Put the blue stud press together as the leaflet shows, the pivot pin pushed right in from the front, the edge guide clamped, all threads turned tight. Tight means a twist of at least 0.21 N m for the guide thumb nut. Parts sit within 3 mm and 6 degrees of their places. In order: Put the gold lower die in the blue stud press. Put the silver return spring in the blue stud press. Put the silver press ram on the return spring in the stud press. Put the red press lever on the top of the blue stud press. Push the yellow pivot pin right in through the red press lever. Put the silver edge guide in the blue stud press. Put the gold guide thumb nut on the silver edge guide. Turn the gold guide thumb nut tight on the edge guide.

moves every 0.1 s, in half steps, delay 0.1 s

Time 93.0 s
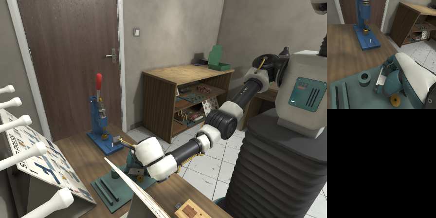C525 R466627381459591500500500600034t515513624i515579625m506545562r490543556l478542551e556578392

R502496500
Rt500507499i501492499
Rt499500500i500499500
Rt500498500i500502500
Rt500496500i500504500
Rt500495500i500506500m500499503r500499502l500499501
Rm500499506r500497503l501498505
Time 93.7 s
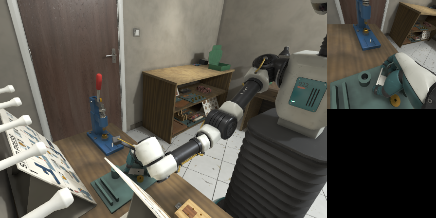C525 R466627381459591500500500600039t514510624i515582625m506545562r490543556l478542551e556578392

Rt501498500r500498506l500499504
Rm500500506r500499504l501498504
R504488500t500498500i500503500m500500506l500499504
R504474500t500498500m500499505r500501504l501499504
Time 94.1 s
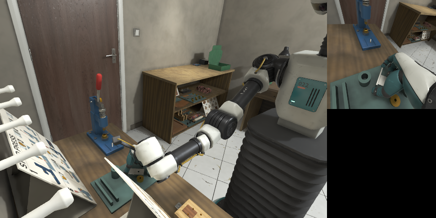C525 R466627381459591500500500600043t515507624i515586625m506544570r490540561l478539555e556578392

R504464500l500501503
R502464500l501500502
R502472500m500500501r500500502l500500501
Rr500499501
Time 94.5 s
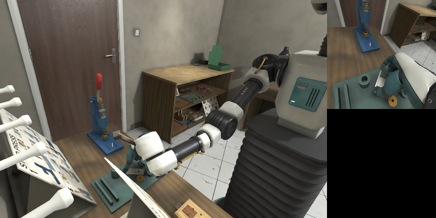C525 R466621381459591500500500600046t515505624i515589625m506543574r490541565l479539559e556578392

hold
hold
Rt500499500i500501500
Rt500495500i502505500m499501511
Rt500490500i505511500m498514534
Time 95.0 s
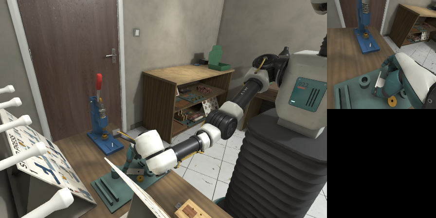C525 R466620381459591500500500600046t515505624i515589626m506543575r490540566l478539560e556578392

Rt500486499i506514499m499537547
Rt500487498i506509499m501558538
Ri505507499m502545518
Rt500496499m502527502
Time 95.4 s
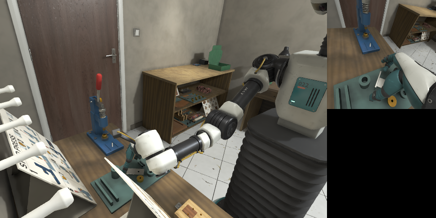C525 R466620381459591500500500600090t515490623i522603625m505587625r490540566l478539560e556578392

Rm501512499
hold
hold
hold
hold
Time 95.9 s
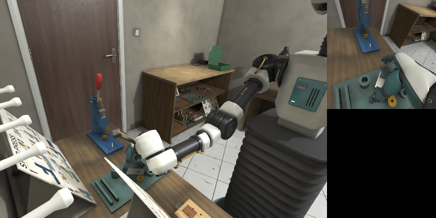C525 R466620381459591500500500600096t515488623i524606624m507606625r490540566l478539560e556578392

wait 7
R502496502498492502500t500518502i500485501m500488500
R502496504498480504500
R502498506496472504500i500487500m500488500
R502498506496468504500t500511500i500489500m500488500
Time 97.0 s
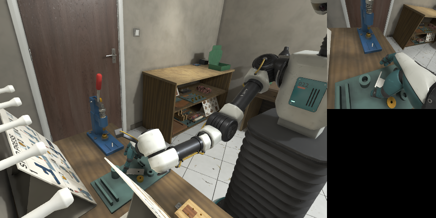C525 R466620381458591496491501600076t515503625i524592625m507596625r490540566l478539560e558581394

R502498506496466504500t500512500i500487500m500488500
R502498506496466506500t500513500i500487500m500488500
R502496506494466506500t500511500i500488500m500488500
R502496506494466506500t500509500i500488500m500488500
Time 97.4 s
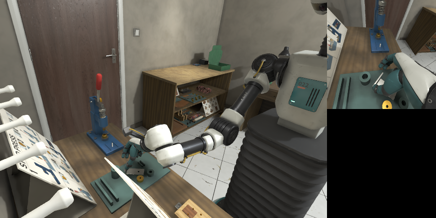C525 R465621382458589483469503595049t515516625i524578625m507582625r490540566l478539560e564591400

R502498504494466504500t500509500i500488500m500488500
R500498504496466504500t500509500i500495500m500488500
R500498506496466506500t500504500i500496500m500495500
R500498506494466506500m500499500
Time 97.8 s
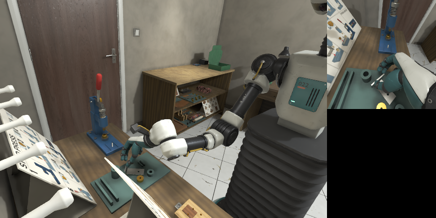C525 R465621382461587471447505585025t515527625i524566625m507567625r490540566l478539560e568597408

R502498506494466504500t500505498i499495499m500498499l500500499
R500496504494466504500t500501500i500499500m500499500l501500500
R500498504494466506500t500506498i499498499m500497499
R500498504494466506500t501509498i499497499m499496499r500500497l501501498
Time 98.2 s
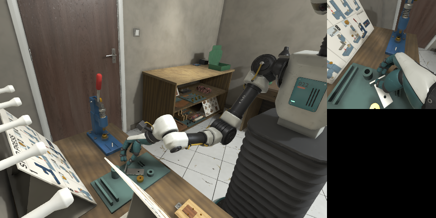C525 R465621383466585459429506570020t515530624i524563625m507565625r490540566l479539559e570601416

R500498506496466504500t500499500i500501500m500499500r500500501l500500501
R500496504496466504500t500496501r500500501l500500501
R500496504494466506500
R500496504494466506500
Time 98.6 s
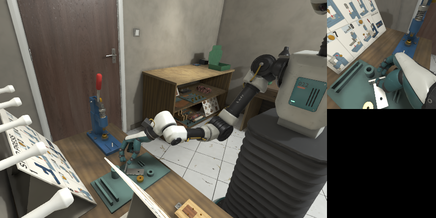C525 R465621383475582449414505551018t515531624i523564625m507564625r490540566l479539560e570603426

R500498506494466504500
R498498504494466504500
R498498504494466504500
R498496504494466506500
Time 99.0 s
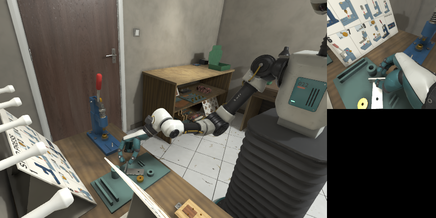C525 R465622384485579441404504529020t515529624i524564625m507564625r490540566l479539560e569602436

R500496504496466506500
R500498504496468504500
R500498504496474502500
R500496502496480502500
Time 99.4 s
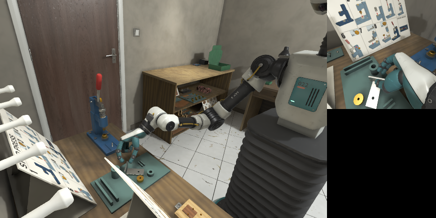C525 R465622385497577437400501507020t515529624i524564625m507564625r490540566l479539560e565600444

R502496500498488502500
hold
hold
hold
R502510504
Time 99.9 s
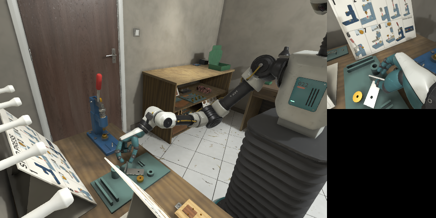C525 R465622385500577436400500499020t515529624i524564625m507564625r490540566l479539560e563598447

R502524506t500504500i500496500m500496500
R504532504500502500500
R504526500t500504500m500495500
R504516500t500504500i500496500m500495500
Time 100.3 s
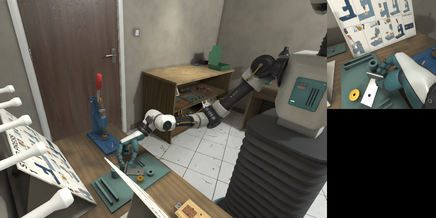C525 R465627385500577436400500500013t515533624i524561625m507561625r490540566l479539560e564599447

R502502500i500496500m500495500
Rt500503500i500496500m500495500
Rt500503500i500496500m500495500
Rt500504500i500496500m500495500
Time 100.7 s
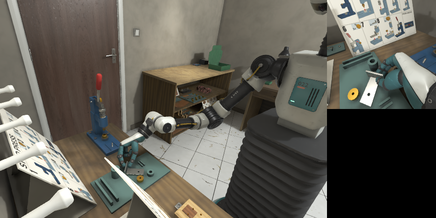C525 R465629386500577436400500500005t515536624i524556625m507555625r490540566l479539560e565599446

Ri500496500m499500500
Rt499500500m499499499
Rt501510496i499496498m499494497r500500499l500500499
Rt502521492i498491496m499488495r500500497l500500497
Rt503528487i497488494m499486492l501500497
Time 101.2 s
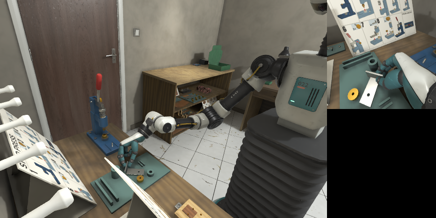C525 R465628385500577436400500500001t515537624i524553625m506553625r490540566l479539559e565599446

Rr500500497
Ri497488495m500486493r500500497l501501497
hold
R502482500m501486493r500500497
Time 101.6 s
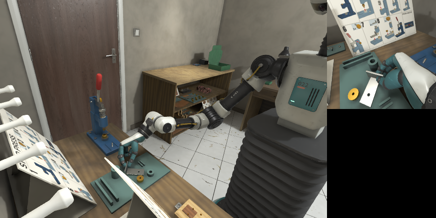C525 R465628385500577436400500500000t515539624i524553625m502553625r490540562l479540556e565599446

R502454500m504486492r500500497l500500498
R496438510500506500500
R489444528498518500500m498487493r500501497l500500498
R483468544498530498500
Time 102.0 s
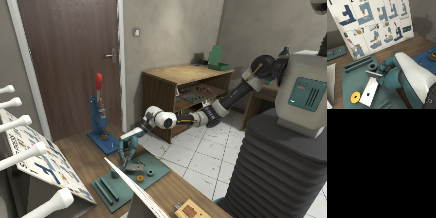C525 R464621387498577436400500503000t515538624i525553625m504552625r491540559l479540553e564598448

R477480555496538498500
R475488557496540498500i496488494m501487492r499501499l500501499
R475492557498540498500
R475492555498540498500
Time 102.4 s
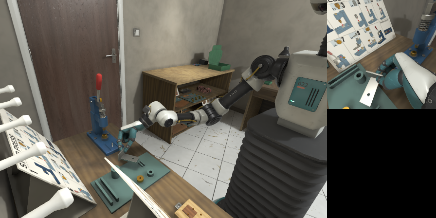C525 R459618398483575436404502528000t515538624i524553625m503552625r490542557l479540552e565598452

R475492555498540498500m502487493r500501499l500501499
R475492557498542498500
R475490555498542500500
R477490555496542498500
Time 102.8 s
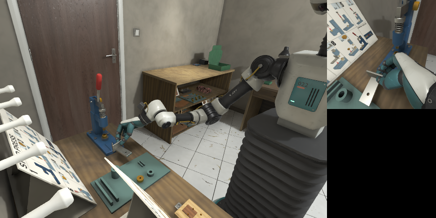C525 R453617409466575443416504554000t515538624i523553625m503552625r490542556l478542551e564597453

R475490553496542498500t502527488r500501500
R475490555498540498500
R475492555498540498500
R475492553498540500500
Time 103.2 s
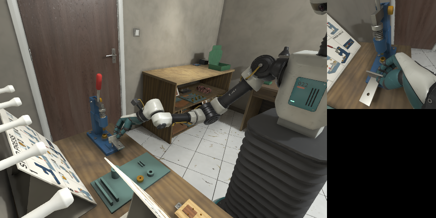C525 R447616421453574453434506575000t515538624i523553625m504552625r490543556l478542551e562596452

R473494549498536500500
R473500537498526498500
R473510525498516498500
R478512513
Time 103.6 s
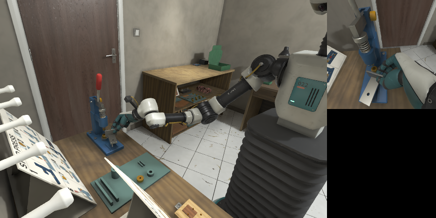C525 R441617430444574463452508587000t515538624i523553625m504552625r490543556l478542551e558594448

R490506504
hold
hold
hold
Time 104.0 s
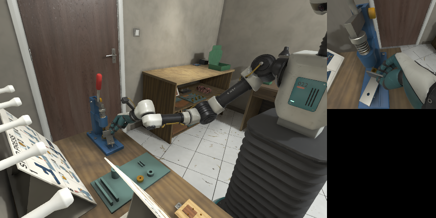C525 R438619431444574464454508588000t515538624i523553625m504552625r490543556l478542551e556592446

R504496500t501527487i497487494
hold
hold
hold
hold
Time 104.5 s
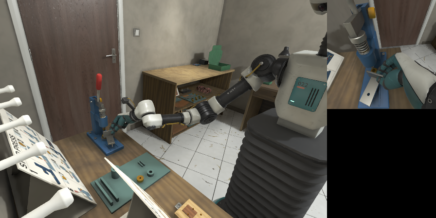C525 R438619431444574464454508588000t514538624i522553625m504552625r490543556l478542551e556592446

hold
hold
R502492500
hold
hold
R504494500
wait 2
R502496502502492504500
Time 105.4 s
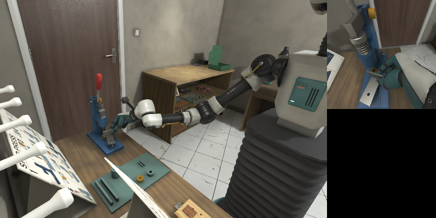C525 R438619431444574464454508588000t514538624i522553625m504552625r490543556l478542551e556592446

R502496504504486506500
R502496504504484504500
R502494502504486504500
R502498500
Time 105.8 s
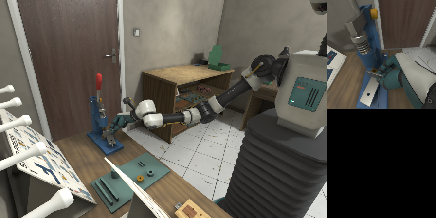C525 R438619432445574461447505585000t514538624i522553625m504552625r490543556l478542551e557593449

R504502500t500527487m501486492
R504506500
R504508500m500487493
R500510500500496500500t501527488m498491496
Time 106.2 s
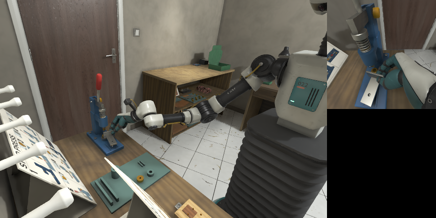C525 R438620432445574460444503583000t513538624i522552624m508552625r490543556l478542551e557593450

R500512500500492500500m497492497
R500506500
Rm497489494
Rm497487493
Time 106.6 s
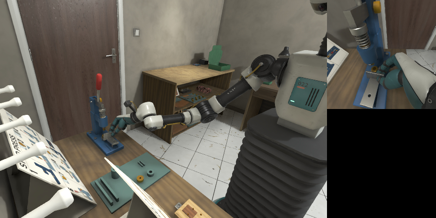C525 R438623432447574458441504581000t513540623i522554625m508554627r490543556l478542551e557593450

hold
Rt502525489m499486492
Rt503525489m501484491
R502498500
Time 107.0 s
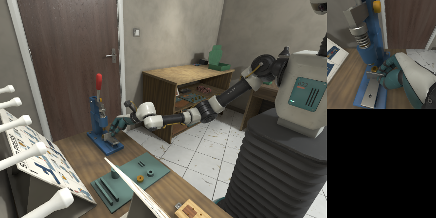C525 R438623432447574458441504581000t513540623i522554625m505554626r490543556l478542551e557593450

R504498500m499486492
Rm501485491
hold
hold
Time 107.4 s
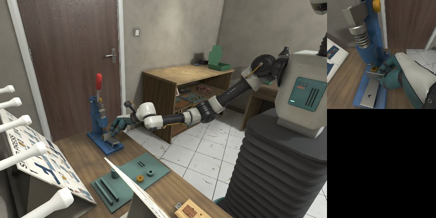C525 R438623432447574458441504581000t513539624i522554625m505553626r490543556l478542551e558593450

R504488498500502500500
R504478500500504500500m501484490
R504470500500504500500
R504470500500504500500m501485491
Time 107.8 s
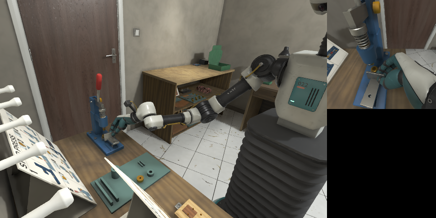C525 R438622432446574459443504582000t513539624i522553625m504553626r490543556l478542551e557593450

R504478500t503527488m498488493
Ri499489495
Rm500486492
hold
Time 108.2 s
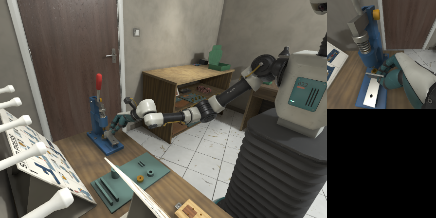C525 R438618432446574460444504583000t512538624i522551624m506554626r490543556l478542551e557593450

hold
Rt507527488m502482490
R504494500498502500500
R502494500494510500500
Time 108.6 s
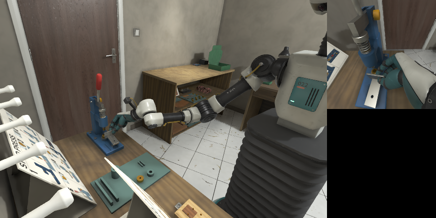C525 R438618432446574460444504583000t510538624i524551624m502553625r490543556l478542551e557593450

R502494498488518500500t507528487i496489495m499486492
R502494498486522500500m498487493
R502494498488518500500
R502496500492512500500i498491496
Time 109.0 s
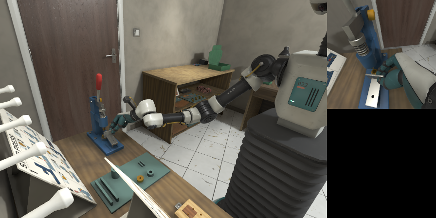C525 R438618432442571461452509587000t512538624i522550624m507553626r490543556l478542551e556593448

R502496500
hold
Rt508528487m498486492
hold
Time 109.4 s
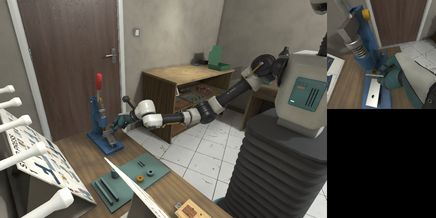C525 R438618432440570462457512590000t512538624i521551624m507554626r490543556l478542551e556592447

R504494500498502498500
R504496500494506494500
R504498500492506494500
R504502500494504496500t509528487i499491496
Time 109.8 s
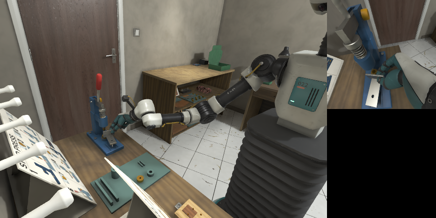C525 R438618432440570461460516590000t512538624i521551624m508553625r490543556l478542551e556592446

R504504502
R504508500
R502510500500498500500
R500512500500494500500
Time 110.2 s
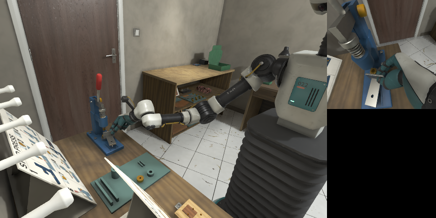C525 R438621432441570461461517590000t513538624i522551624m508553625r490543556l478542551e555592446

R500508500500494500500
R502502500
Ri498488494m497485492
hold
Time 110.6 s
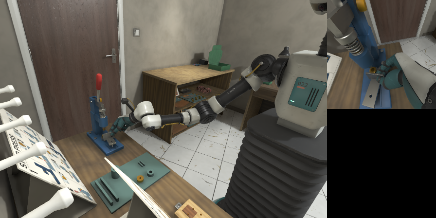C525 R438623432442570459458518589000t514539624i522553625m508553625r490543556l478542551e555592446

hold
R504486500500502500500
R504478500500504500500
R504470500500504500500
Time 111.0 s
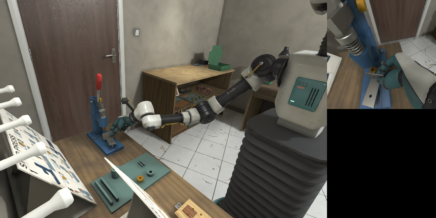C525 R438622432442571459459518589000t515539624i522552624m509553625r490543556l478542551e555592446

R504470500500504500500
R506478500
R504488500t508527487i499489496
hold
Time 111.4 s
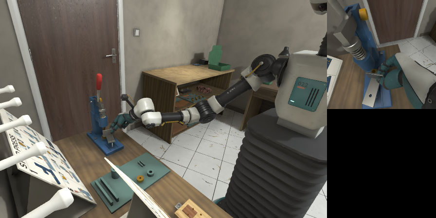C525 R438618432441571461461517590000t515539624i522552624m509553625r490543556l478542551e555592446

hold
hold
R504496498506496506500
R506496498512492512500
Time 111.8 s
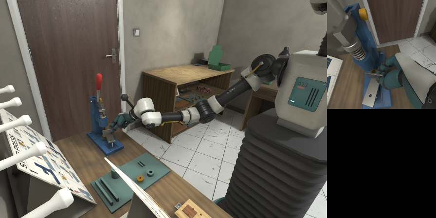C525 R438618432441571461461517590000t516538624i524552625m509553625r490543556l478542551e555591446

R508498498514490512500
R506496500512492512500
R504496500508494508500
R504496500
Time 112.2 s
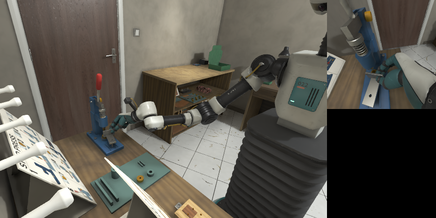C525 R439618432438570464455505589000t516538624i524552625m509553625r490543556l478542551e557594447

hold
Rt507528487i496489495m496484491
hold
R504496500
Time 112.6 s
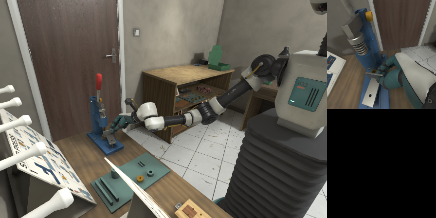C525 R439618432438570464454504589000t515538624i523553625m506553625r490543556l478542551e558594447

R504500500498502500500
R504506500m501487493
R504508500
R504510500
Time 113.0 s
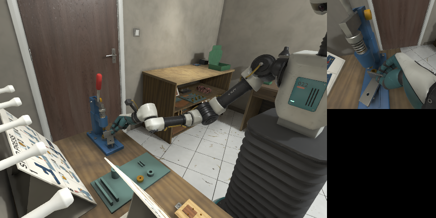C525 R439620432438570464455505589000t517538624i522554625m502550624r490543556l478542551e558594447

R500512500500496500500t505528486i499487494m503491494
R500510500500494500500
Rt503528486
R502500500
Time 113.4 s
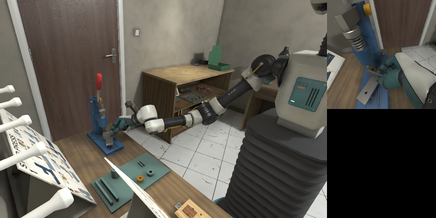C525 R439622432438570463452505588000t518538624i523554625m502550624r490543556l478542551e558594447

Rt501527487i497486494m503489494
hold
hold
R502490498
R504480498500502500500t500527487
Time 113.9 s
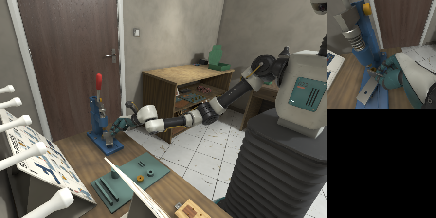C525 R439622432438569463452505588000t518538624i524554625m502550624r490543556l478542551e559594447

R504472498500504500500
R506470500500506500500
R504476500t499528487
hold
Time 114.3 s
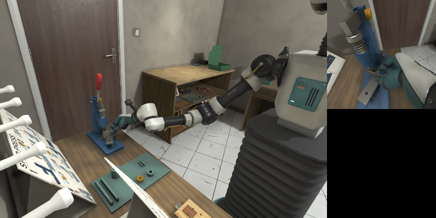C525 R439619432438570464454505589000t517538624i524554625m502550624r490543556l478542551e558594447

hold
Rt499528487m503488493
hold
R504494500
